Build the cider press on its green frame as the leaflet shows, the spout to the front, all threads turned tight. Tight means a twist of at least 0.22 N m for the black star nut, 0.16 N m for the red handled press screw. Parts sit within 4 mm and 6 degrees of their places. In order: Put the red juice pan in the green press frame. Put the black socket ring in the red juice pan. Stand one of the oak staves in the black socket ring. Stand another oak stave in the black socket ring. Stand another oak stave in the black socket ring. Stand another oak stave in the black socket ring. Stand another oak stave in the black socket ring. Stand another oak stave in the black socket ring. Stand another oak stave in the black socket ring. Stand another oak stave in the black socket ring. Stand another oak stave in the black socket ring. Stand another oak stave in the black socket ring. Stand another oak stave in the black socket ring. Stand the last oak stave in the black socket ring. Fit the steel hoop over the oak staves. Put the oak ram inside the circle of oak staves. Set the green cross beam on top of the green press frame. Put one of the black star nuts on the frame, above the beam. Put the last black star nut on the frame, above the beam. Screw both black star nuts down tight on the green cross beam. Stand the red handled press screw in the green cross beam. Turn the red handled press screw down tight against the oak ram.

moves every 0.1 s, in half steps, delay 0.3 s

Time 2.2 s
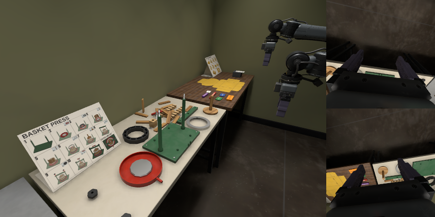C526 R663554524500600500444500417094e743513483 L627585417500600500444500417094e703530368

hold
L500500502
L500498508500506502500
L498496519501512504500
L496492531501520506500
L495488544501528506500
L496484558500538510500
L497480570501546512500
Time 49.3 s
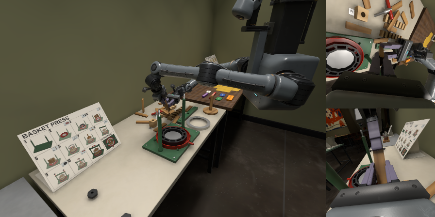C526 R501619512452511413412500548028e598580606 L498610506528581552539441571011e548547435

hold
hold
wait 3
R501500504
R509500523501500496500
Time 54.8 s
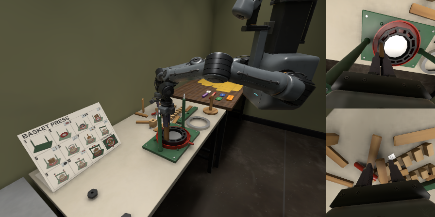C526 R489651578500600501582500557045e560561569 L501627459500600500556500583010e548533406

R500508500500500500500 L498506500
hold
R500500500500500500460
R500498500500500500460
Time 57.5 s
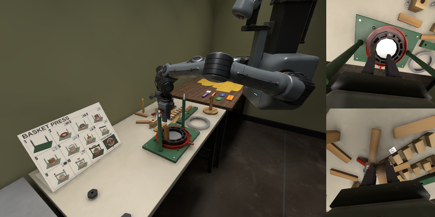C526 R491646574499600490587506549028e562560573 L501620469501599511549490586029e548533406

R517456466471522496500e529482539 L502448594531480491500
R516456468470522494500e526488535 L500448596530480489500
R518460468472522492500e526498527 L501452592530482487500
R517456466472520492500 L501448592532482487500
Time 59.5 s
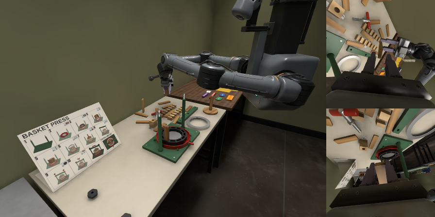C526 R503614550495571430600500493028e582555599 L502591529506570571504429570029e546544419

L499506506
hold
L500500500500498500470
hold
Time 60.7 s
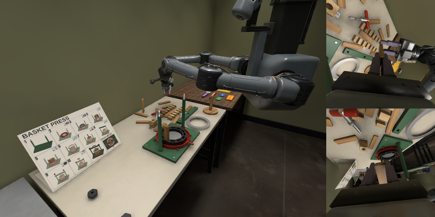C526 R503614550495571430600500494028e582555599 L502596534505570571504429570011e546548425

hold
hold
hold
hold
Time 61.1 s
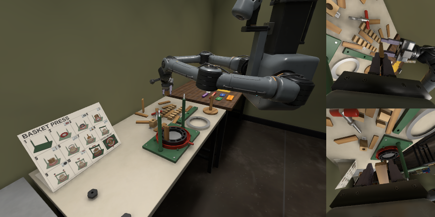C526 R503614550495571430600500494045e582554598 L502596534505570571504429570011e546548425

R500500502500502500500 L499500496500502502500
R499494506502506500500 L490504482495506507500
R497494505505510497500 L482510463490512510500
R490522480511518494500 L474516444485518515500
R483556448515526493500 L467520433480522521500
R483572430515532495500 L464522426478524521500
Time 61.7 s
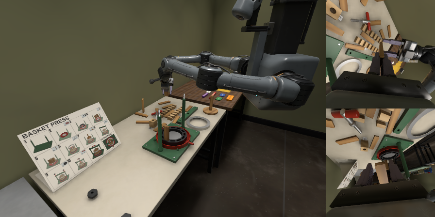C526 R503613551493572431600500490045e583555599 L501597532505572569509431572011e546547424

R483570430513534495500 L464520428477524519500
R481570432513534495500e486528484 L467520429477524517500
R480570433514534497500 L467520429477526517500
R481568432514534497500 L466520427479526515500
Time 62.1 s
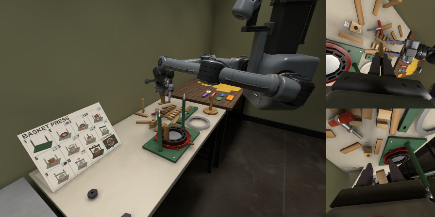C526 R500625540484579441596497471045e583560599 L493601517504582557530445577011e547541424

R484568436512532497500 L470518429478528513500
R488568455508522500500 L477520429478528513500
R495560477504512501500 L483520430478528513500
R498536492 L492522432478528511500
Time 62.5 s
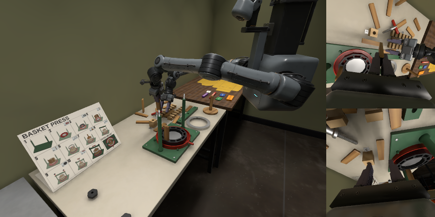C526 R495640525474585455585498447045e578567594 L486606501504591542552462577011e549537428

L502524434476530511500
L515524435477530509500
L527524437477528507500
R502500500 L538526439477528507500e502476469
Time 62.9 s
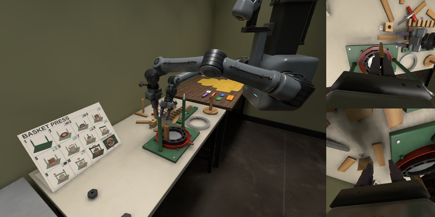C526 R494651520470586460580500440045e575573589 L483611486503597525571480568011e550533429

L543528442478530505500e497488466
L537536455484524501500e495500475
L527540472488514501500e493512485
L514526487494506499500
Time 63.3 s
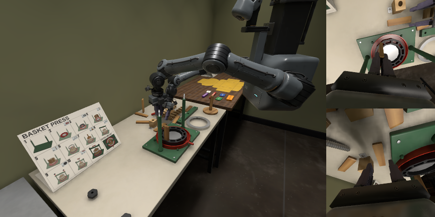C526 R494650520470586460580500440045e575573589 L490616472500600508585496552011e551528423

L503508497498502500500
hold
L498500500500500500500
hold
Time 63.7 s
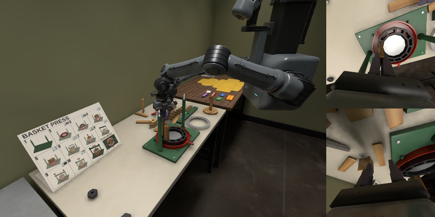C526 R494651520470586460580500440045e575573589 L495623466500600501590499544011e550529419

L500500500
R500502500 L500502500
R500518500 L500512500
R500534500 L498526500498500498500
R500542500 L498530498
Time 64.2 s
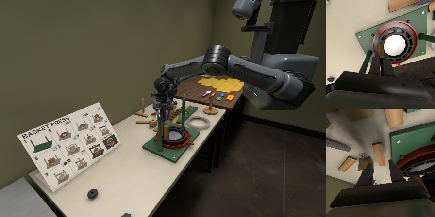C526 R494651520470586460580500440045e575573589 L494623466500600500590500544011e550529419

R500542502 L500530500e491528498
R500542500 L500532500e490532492
R500536500 L500532498
R500522500502502500500 L500520500
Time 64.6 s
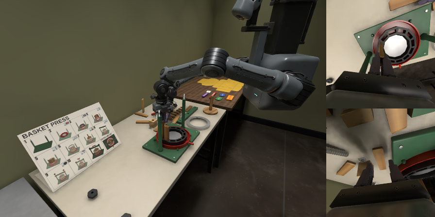C526 R494657520470586460580500440045e574576588 L494627466501600499590499544010e549532421

hold
R500500500500500500500
R500500502500500500460
R500500502500500500460
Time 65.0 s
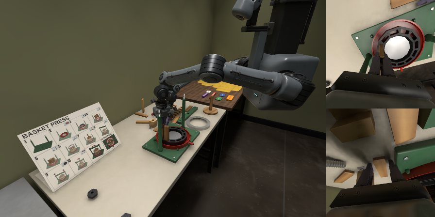C526 R494664520470587460580500440045e574579587 L494633466501600499590499544010e547537420

R500500500500500500460
hold
hold
R502500500500500500467
hold
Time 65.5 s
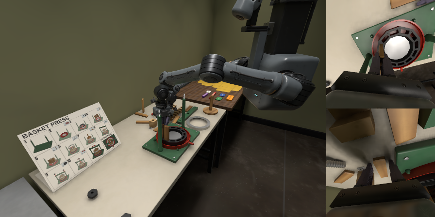C526 R494664520470587460580500440045e574579587 L494633466501600499590500544010e547537420

R500500502
hold
hold
hold
hold
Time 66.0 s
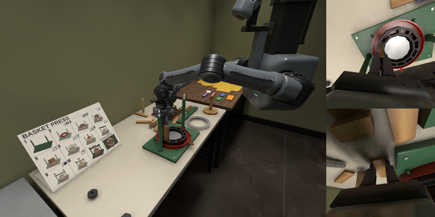C526 R494664521470587460580500440028e574579587 L494633466501600499590500544010e547537420

hold
L500504500500500500513
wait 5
R502482500498500502500 L500484502502500500506
R504454501495500503500 L501458506502498500500
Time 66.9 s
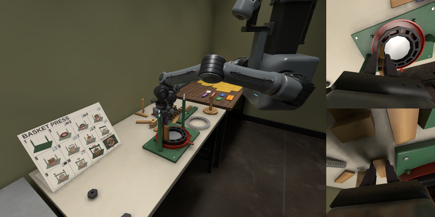C526 R494664521470587460580500440028e574579587 L494634466501600499590499544023e547537420

R513438505487498507500 L506442519505492497500
R524444509478494513500 L517444541514484491500
R535454511471494518500 L524452556520478488500
R539456508467494519500 L526460562519476486500
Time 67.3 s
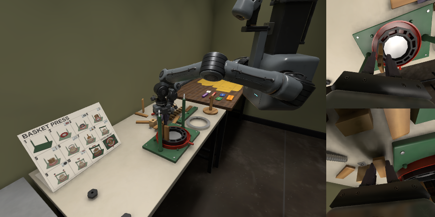C526 R495658521468585458580500440028e576578589 L495628467501600501589499545029e548535420

R537458509467494519500e574500552 L526464564519476484500
R535456511468494521500 L526468566519476482500
R535456513468494521500 L524468566519476482500
R537458512467494519500 L526470566519478482500
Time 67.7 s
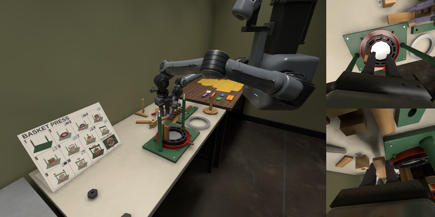C526 R502647523460569440582498444028e590578601 L499617479509598515580484558029e548532419

R537458512467496519500 L526470566519478482500
R537456512468496521500 L526470566519478482500
R535456513468496521500 L524470566516478480500
R535458513469496519500 L524472566516480478500
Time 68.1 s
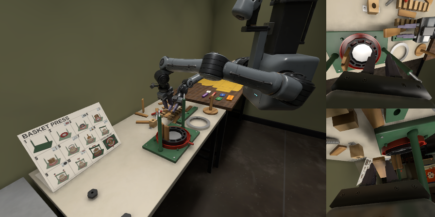C526 R510637526454546424585498447028e605577610 L505610494518593531565465567029e548535420

R531464512473496518500 L523472561514482481500
R524470509479496515500 L518478547513486483500
R516482507486498509500 L511484530508490490500
L505494513503496495500
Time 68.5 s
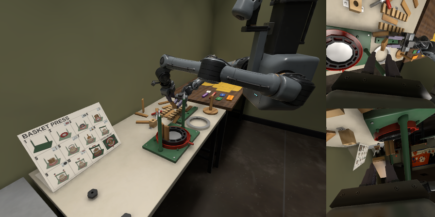C526 R518628528451521415587499450028e616577614 L511604509526585546547447571029e547539422

R500500500
hold
hold
R500500500
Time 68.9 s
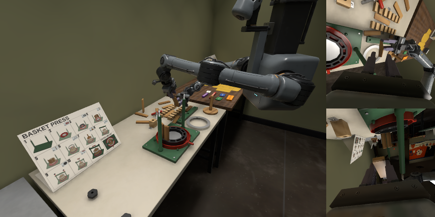C526 R521625530452511413587500451028e619578615 L513601514529581551539441571029e547542423

L500504502
L505518513
L509532525500502500500
L514540528
L513536524
L507522513
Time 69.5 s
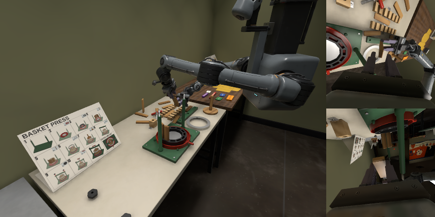C526 R521625530452511413587500451028e619578615 L513603515529581551539441571029e546543424

hold
L498500500
L500498500500500500470
hold
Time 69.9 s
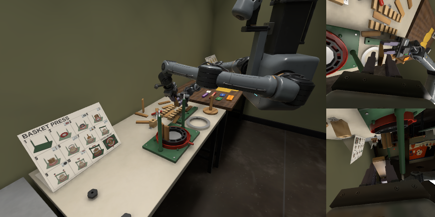C526 R521625530452511413587500451028e619578615 L516610520529581551540441571029e546547427

hold
hold
hold
hold
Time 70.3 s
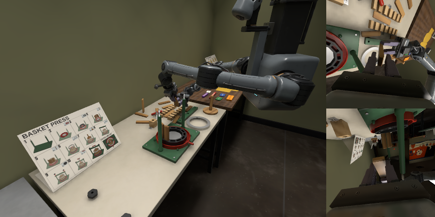C526 R521625530452511413587500451028e619578615 L516610520529581551540441571020e546547427

R500500500500500500517
hold
hold
hold
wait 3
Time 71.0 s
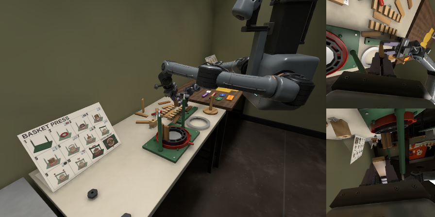C526 R521625530452511413587500451034e619578615 L516610520529581551540441571010e546547427

hold
R501500504 L500500500500500502500
R502500520501502496500 L496502493499504506500
R501502533504506491500 L490504482498512509500
R479508525511510483500 L484506471495518515500
R452516506513514477500 L480508463494524522500
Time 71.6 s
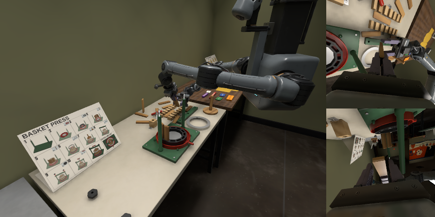C526 R521625530452511413587500451045e619578615 L516610520529581551540441571010e546547427

R440520496515518474500 L476508454492528522500
R440520495515520474500 L475510452490530522500
R442520498515520474500e454498487 L476510456490530522500
R443520500515522474500 L478510456490530522500
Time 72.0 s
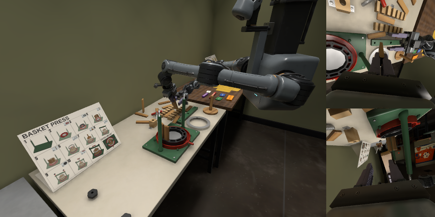C526 R516627535447522418583493445045e619576615 L513611514525586545555449566010e547543426

R441518500515522476500 L476508454490530521500
R442518498515522476500 L475508452490530519500
R442518498514524479500 L476510454490532519500
R443518500514526479500 L476508454489532517500
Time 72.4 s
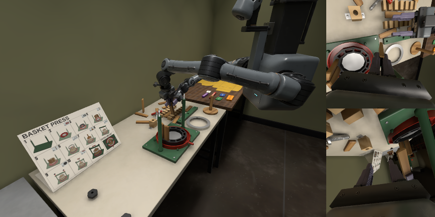C526 R503631534442542430571484432045e610576612 L507613504519592534576464554010e548537426

R445518500514526479500 L476508454487532517500
R443516500514526479500 L476508454487532517500
R443518500514526481500 L476508454487532515500
R445518500514526481500 L476508454486532513500
